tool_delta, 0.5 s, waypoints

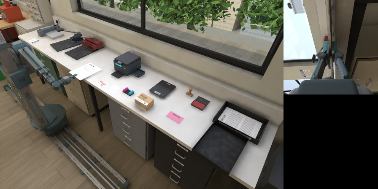R -693 1089 1555, 62 2 78, -2 100 -1, 3. Base. Camera 1101, 0 66 75, 100 1 0

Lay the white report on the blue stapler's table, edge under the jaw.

R581401490499515501497
